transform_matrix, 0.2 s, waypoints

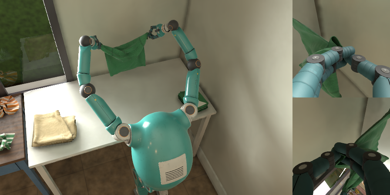R 674 -191 530, 65 40 -64, -71 2 -71, 0, tips 0 -8 145, 12 -3 144, -12 4 147. L 689 193 526, 63 -43 -65, 71 -2 71, 0, tips 0 12 143, 12 13 140, -12 3 144. Base. Camera -726 443 1608, 59 -27 -76, -37 -93 4
right matrix: 0.270 -0.708 0.653 0.674 -0.915 0.023 0.403 -0.191 -0.300 -0.706 -0.641 0.530; gripper: 0.000; thumb: 0.000 -0.008 0.145; index: 0.012 -0.003 0.144; middle: -0.012 0.004 0.147
left matrix: 0.317 0.709 0.630 0.689 0.904 -0.025 -0.427 0.193 -0.287 0.705 -0.648 0.526; gripper: 0.000; thumb: 0.000 0.012 0.143; index: 0.012 0.013 0.140; middle: -0.012 0.003 0.144
base: 0.000 0.000 0.000

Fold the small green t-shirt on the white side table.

right matrix: 0.269 -0.708 0.653 0.682 -0.915 0.024 0.403 -0.192 -0.301 -0.706 -0.641 0.521; thumb: 0.000 0.019 0.128; index: 0.012 -0.019 0.134; middle: -0.012 -0.019 0.134
left matrix: 0.315 0.714 0.625 0.697 0.904 -0.027 -0.426 0.193 -0.288 0.699 -0.655 0.517; thumb: 0.000 -0.007 0.133; index: 0.012 0.020 0.135; middle: -0.012 0.021 0.134
